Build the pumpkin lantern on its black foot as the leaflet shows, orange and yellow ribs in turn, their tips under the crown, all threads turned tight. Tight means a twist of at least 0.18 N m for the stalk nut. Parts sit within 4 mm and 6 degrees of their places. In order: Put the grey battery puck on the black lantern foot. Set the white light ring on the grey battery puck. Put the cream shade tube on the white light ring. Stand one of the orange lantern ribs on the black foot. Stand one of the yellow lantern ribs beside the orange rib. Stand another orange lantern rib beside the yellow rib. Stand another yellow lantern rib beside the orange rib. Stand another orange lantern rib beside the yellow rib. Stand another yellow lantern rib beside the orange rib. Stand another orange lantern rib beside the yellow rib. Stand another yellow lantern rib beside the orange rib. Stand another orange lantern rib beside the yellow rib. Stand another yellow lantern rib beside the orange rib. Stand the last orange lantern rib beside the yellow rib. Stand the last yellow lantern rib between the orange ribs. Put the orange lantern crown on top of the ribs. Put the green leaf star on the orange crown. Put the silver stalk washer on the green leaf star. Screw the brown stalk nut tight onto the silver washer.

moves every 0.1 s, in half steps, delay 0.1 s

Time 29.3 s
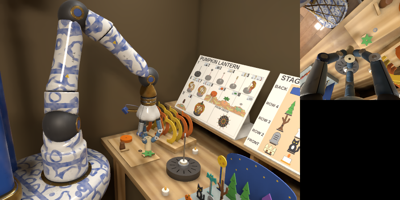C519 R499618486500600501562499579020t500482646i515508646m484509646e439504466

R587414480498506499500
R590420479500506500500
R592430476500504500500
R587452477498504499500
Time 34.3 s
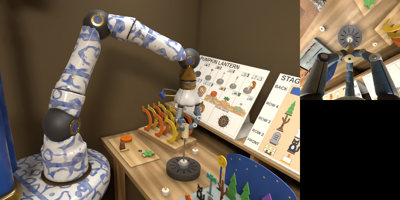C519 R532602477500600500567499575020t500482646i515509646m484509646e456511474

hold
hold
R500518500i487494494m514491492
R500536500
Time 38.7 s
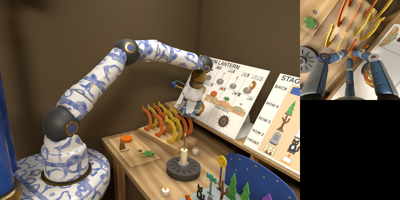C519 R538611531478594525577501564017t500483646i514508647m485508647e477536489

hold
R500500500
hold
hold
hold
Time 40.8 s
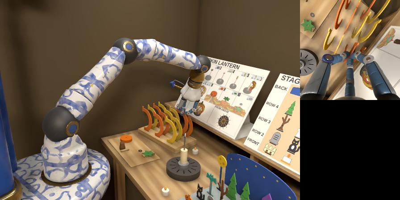C519 R537610533480594527580500561000t500490646i505503646m495503646e476535489

R508490466494554498500
R507490458492568497500e454466501
R502490454491574498500e448468506
R497490453488578499500e445472507
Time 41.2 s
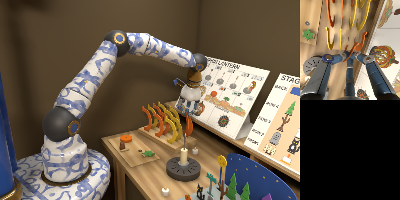C519 R540608525494595529598500521000t500491646i505503646m495503646e469528488

R492494454490580500500e445476507
R483496453492580501500e441480509
R471496449493578502500e438482509
R462498447493578502500
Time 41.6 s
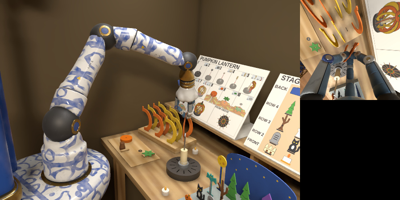C519 R537606514509597523592501461000t500491646i505503646m495503646e457522490

R456502442496578502500
R452504434500578500500
R447506424502580494500e420488501
R445508420502578491500e417498508
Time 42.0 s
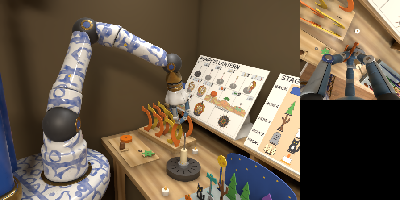C519 R528607500519597514554502416000t500491646i505503646m495503646e442518489

R451510419503572490500e423508513
R459512420501566488500
R472512437500552490500
R484510458498536493500
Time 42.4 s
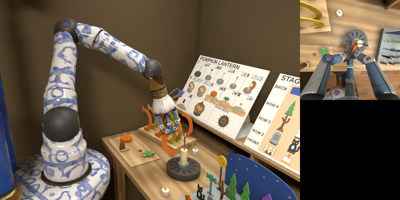C519 R518609482532595504504503400000t500491646i505503646m495503645e426518491

R492516477497518498500
R498520493
R501512498
R501504498498500499500
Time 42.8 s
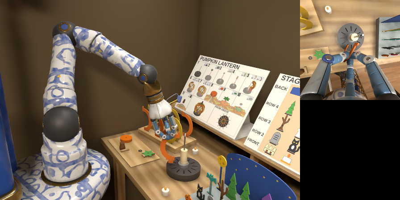C519 R517613477534594499492502400000t500491646i505503646m495503645e423521494

hold
hold
hold
R502500501
R506504499
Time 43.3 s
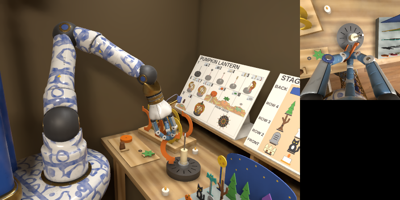C519 R517613477535594499492501400000t500491646i505503646m495503645e423521494

R510506497
R507506498
R503508500
R500510500
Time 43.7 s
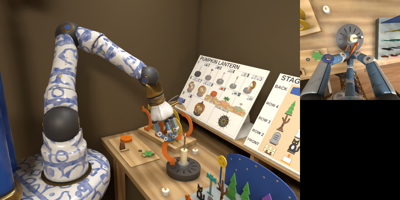C519 R519614477535594499492501400000t500491646i505503646m495503645e425521494

R498510499
R497508500500500497500
R494508501499498494500
R494508501
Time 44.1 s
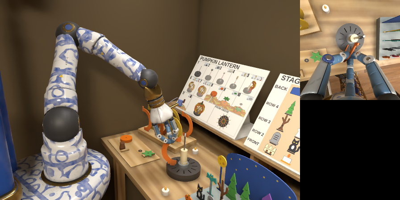C519 R518616477536593498493501400000t500491646i505503646m495503645e425521494

R497506500500498497500
R497506500
hold
hold
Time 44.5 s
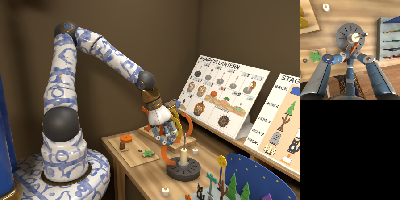C519 R517618477538593499494501400000t500491646i505503646m495503645e424521494

Rm529483473
hold
Rt500515492i481489487m518490487
Rt500501499i498499499m502499499
Rt500499500i501500500m499500500
Rt500499500i501500500m499500500
Rt500499499i501500499m499500499
Rt500498499i502501499m498501499
Rt500495500i506503500m495503500
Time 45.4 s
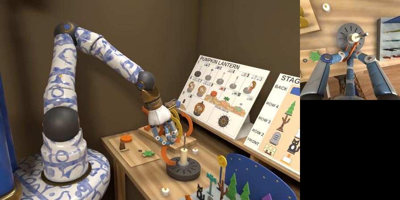C519 R517618477538593499494501400004t500487646i507505646m492505646e424521494

Rt500494500i506503500m494503500
Rt500497501i505502501m495502501
Rt500501501i503501501m497501501
R497490500
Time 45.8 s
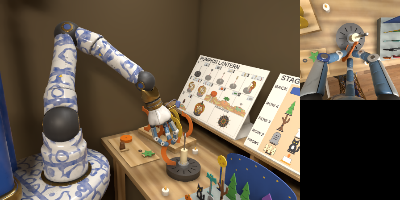C519 R517618477538593499494501400016t500482647i513508646m487507646e424521494

R490474500t500501500
R488468503500498500500i501501500m499501500
R493474510500492500500
R500480520500480503500
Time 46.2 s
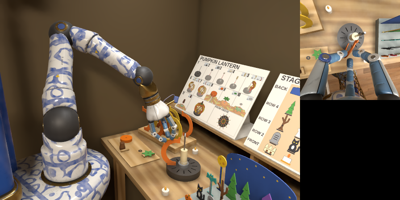C519 R515613478538593499495501400017t500484647i514508647m486508647e420520493

R507480535499460504500
R511482546499440504500
R513484550498426506500
R516486546498418506500
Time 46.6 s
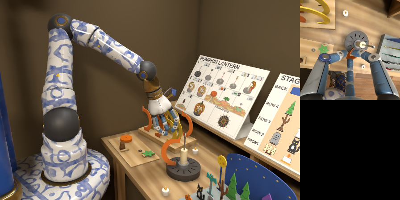C519 R517609486533594511530500405017t500484647i514509647m485509647e423514486

R513490542499416504500e564468443
R513494537500416503500e563482462
R513496537499414502500
R513498537500416500500
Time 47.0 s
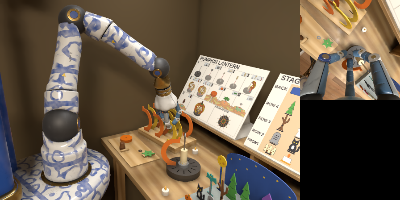C519 R519607496518595526581500442017t500483647i514509647m485509647e436507475

R513500537502416501500
R513504540502416501500e558524523
R517506545503418500500e556532532
R518506550504418501500
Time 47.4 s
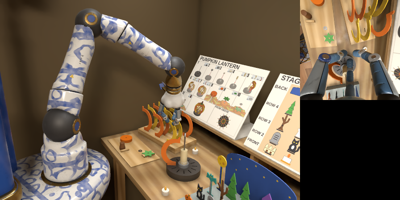C519 R522607505499595531600500502017t500483647i514509647m485509647e449510476

R517506555504420501500
R515508554504430501500
R511510546503448502500
R508512533503468502500
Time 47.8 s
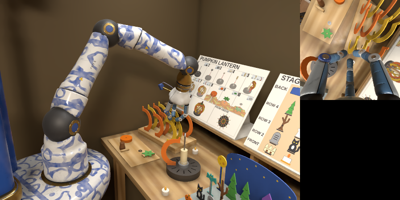C519 R524609517482594527583500556017t500483647i514509647m485509647e461519482

R501516518503486500500
R497516508503496500500
R498508503
hold
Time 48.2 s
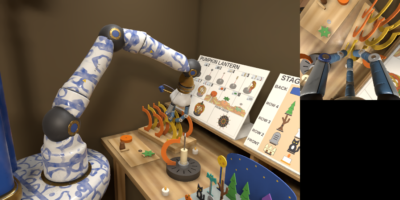C519 R524612520478594527577500564017t500483647i514509647m485509647e465523485

hold
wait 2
R499512502
R496522505t500503500i498498500m503499500
R495524506t500505500i496497500m504497500
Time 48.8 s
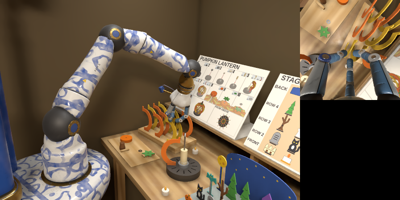C519 R524613521478594527577500564017t500483647i514509647m485509647e466523485

R494520505t500505500i496497500m504497500e496508512
R496512502t500506500i495497500m505497500
Rt500505500i495497500m505497500
Rt500500499i499500500m505497500
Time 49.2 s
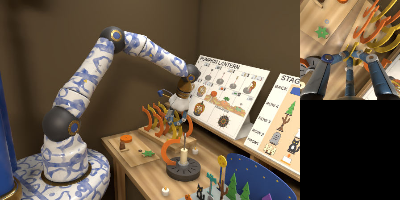C519 R523617522478594527577500564007t500489647i510506647m489506647e465525487

Rm506496499
R499500502t500508496i492495495m508495495
R499496502t500520490i479487486m518489486
R500480500t500528483i471482475m527483475
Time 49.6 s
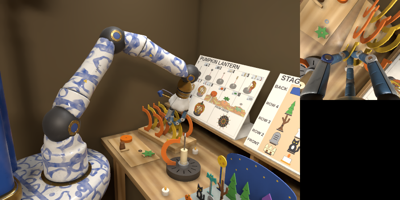C519 R523617522478594527577500564003t500489647i508505647m494504647e465525487

R501462498t500528481i470481473m529481472
R498452496498506499500t500527482
R494448488497514498500i471481473m528481473
R484452468491532496500
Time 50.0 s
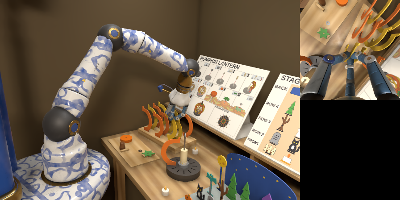C519 R523610521479594527578500562000t500492646i505505645m495505646e463522485

R472458447486552492500
R464462428483566493500e417448461
R459466415479572495500
R455470407477574498500
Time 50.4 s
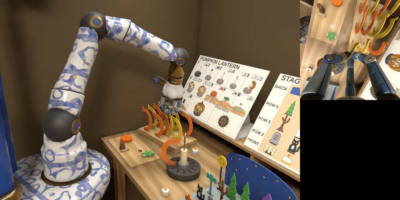C519 R518601510493597524595499531000t500492646i505505645m495505646e449511478

R456470398477578501500m527480473
R463476395482578504500e444476451
R473488395489578504500e453486470
R491506408501578498500e464494488
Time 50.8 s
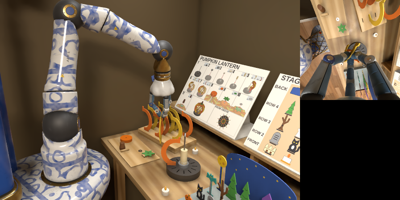C519 R510595488503599511596500473000t500492646i505505645m495505646e434503464

R510526423510576493500e480502503
R531546448516572485500
R543558469518566479500
R539556484515550479500
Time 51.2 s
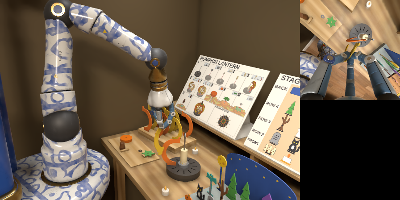C519 R512600472514598515567501426000t500492646i505505645m495505646e430502462

R532548494510536483500
R518538499504520488500
R507528500t501526482m527479473
R502514501
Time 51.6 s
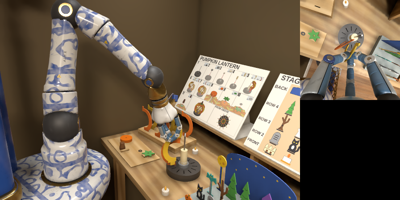C519 R519611470530594516543502410000t500492646i505505645m495505646e436502462

hold
hold
hold
hold
R501502498
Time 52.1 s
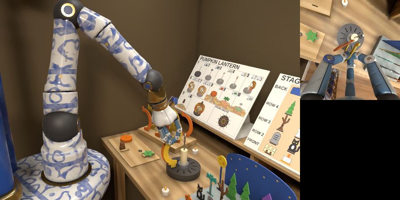C519 R519613470531594516543501410000t500492646i505505645m495504646e437502461

R504504498
R506508499
R503510500t501526482m526478473
R500510500
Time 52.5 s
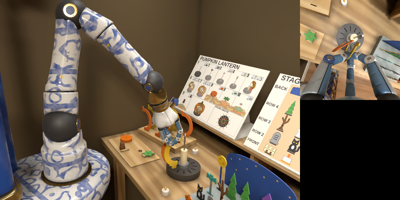C519 R520614470531594516543501410000t500492646i505505645m495504646e438503462

R497508500501498498500
R498508499500496497500
R498510499500496497500
R497510500501496498500
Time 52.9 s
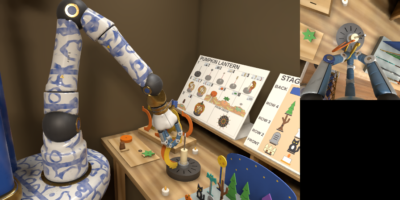C519 R519616470532593517545501411000t500492646i505505645m495504646e440502461

R498506499500496500500t501526482m526478473
R500502500t501526482
Rt501526482
R500500500t501526482
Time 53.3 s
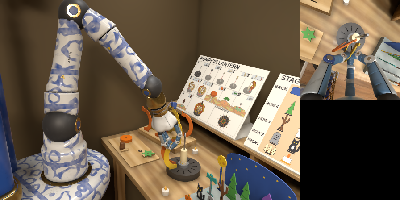C519 R519618470532593517547500411000t500492646i505505645m495504646e441502460

Rt501526482
Rt501526482m526477473
Rt501514492i484490488m515488488
Rt500501500i499500500m501500500
Rt500499500i501500500m499500500
Rt500499500i501500500m499500500
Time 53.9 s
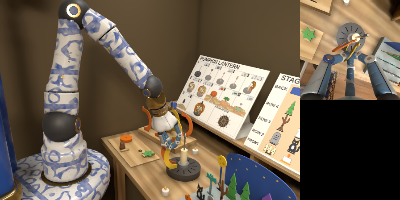C519 R519618470532593517547501411002t500490647i506506646m494505647e441502460

Rt500499499i501500499m499500499
Rt500498499i502501499m498501499
Rt500494499i505502500m494503500
Rt500494500i506502501
Rt500497500i505501501
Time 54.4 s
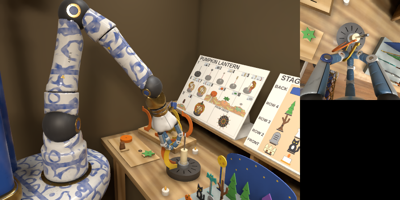C519 R519618470532593517547501411008t500486646i509507645m491507646e441502460

Rm498500500
R497490498i502500500
R491472496m499500500
R488466499500496500500
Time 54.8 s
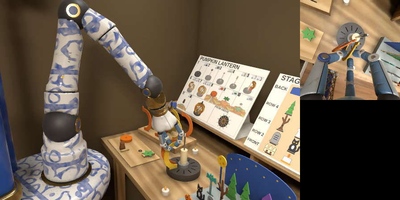C519 R519617470532593517547500411016t500483646i514508646m487508646e440502459

R492474507500490500500
R497478528499478502500m499500500
R498476556496458505500
R503476584494438505500
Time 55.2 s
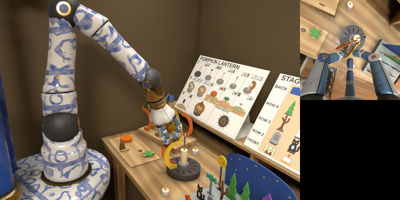C519 R517610472530593520554501416017t500483646i514508646m486508647e436501455

R507476605494426505500
R508476620494418505500
R507480625495416504500
R510488624499416502500e543538577
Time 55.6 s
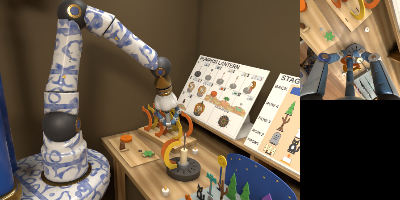C519 R518605494514596526590499455017t500483646i514508646m485508647e441504464

R512494626502414501500
R512502626503414502500
R509508619508416503500
R506516606510422503500
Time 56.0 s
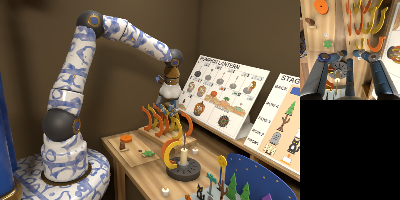C519 R519604522495596527598500518017t500483646i514508646m485508647e451513480

R501526586512436504500
R496532559511456506500
R493534532508478503500
R494526515
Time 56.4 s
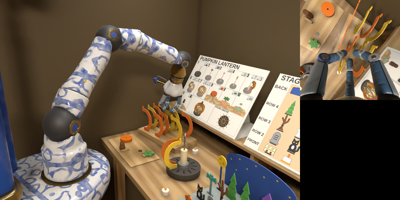C519 R518609540479594526579501562017t500483646i514508646m485508647e463525489

hold
R500502500
hold
R500500500
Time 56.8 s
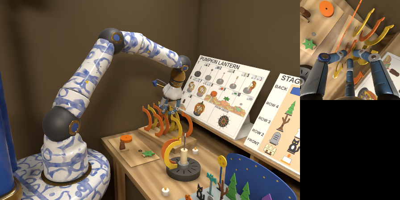C519 R518612542478594527577500564017t500483646i514508646m485508647e464526490

hold
hold
R498512503e497508510
R495522506t500502500i498499500m502499500
R494524508t500504500i496498500m504498500
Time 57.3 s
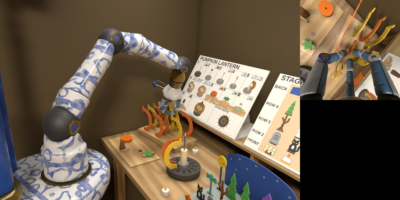C519 R517614543478594527577500564017t500483646i514508646m485508647e463527491

R495522504m504498500
Rt500504500i496498500m504498500
R499502502t500504500i496498500m504498500
Rt500504500i496498500m504497500
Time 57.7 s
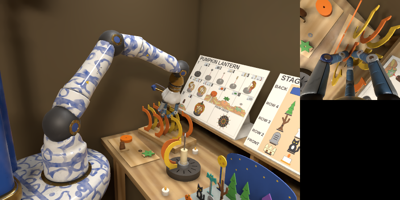C519 R516617544478594527577500564008t500488646i510506647m489506647e463528492

R500500500t500499500i496497500m505497500
Ri495497500m500500499
R500496500t500502499i499498499m502498498
R500480500t500514494i488492491m513492491
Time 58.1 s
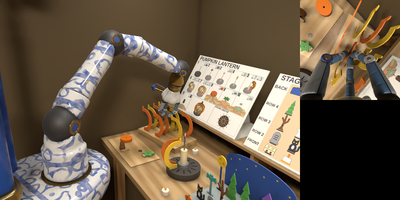C519 R516617544478594527577500564004t500487647i507504648m492505647e463528492

R500462500t500523487i477486481m525485481
R499458502498502499500t500527482i470482472m531481472
R496458505497508498500i471482473
R490442510495524496500t500525483i471482472
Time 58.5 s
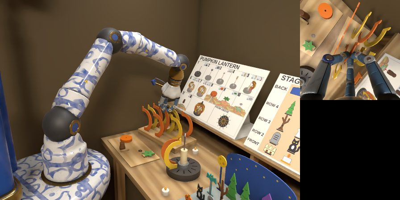C519 R516610544479594527578500563000t500491646i505504646m495504645e462526491

R486424512489542494500m529482473
R488406493482560491500
R494400468474570491500e436470490
R502410434472568494500e450476488
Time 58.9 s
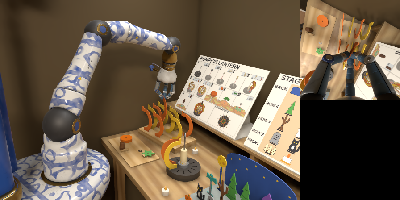C519 R514592544493597522595500531000t500491646i505504646m495504645e452519488

R511432408472562497500e469480482
R519454390477552501500e485480476
R522470382482542501500e495480474
R525482379486534502500e499480472
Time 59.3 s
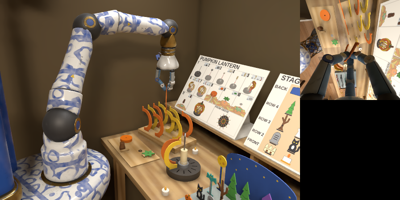C519 R517579523501600506599500488000t500491646i505504646m495504645e444514484

R523490378490528503500
R523498375493524502500
R523504375497522500500
R521510374504520498500
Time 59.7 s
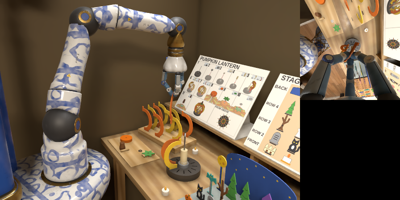C519 R523577496500600501594500467000t500491646i505504646m495504645e444509475

R517518376511520496500
R510532386519520491500
R501550401528522486500e483472413
R493576435530520483500
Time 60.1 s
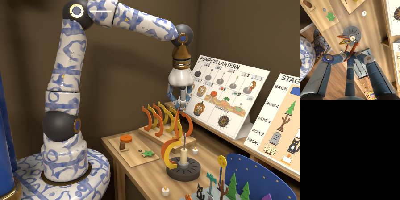C519 R526583471506599513588501452000t500491646i505504646m495504645e444503461

R486598472526514485500
R489606494518510489500
R494600501509506492500
R497578500
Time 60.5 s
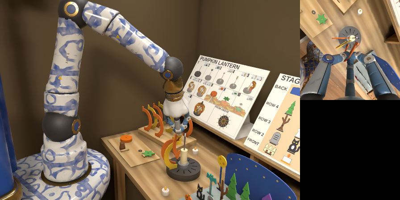C519 R524603465517594529583502444000t500491646i505504646m495504645e444501452

R498550499
R500522500
R499508502
hold
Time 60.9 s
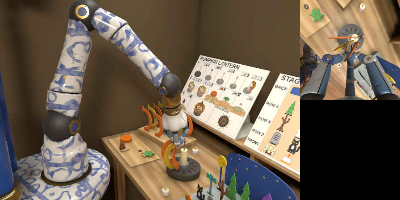C519 R524613465518594529583501444000t500491646i505504645m495504645e450503458

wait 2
R501500498
R504504498
R504508498
R503510500
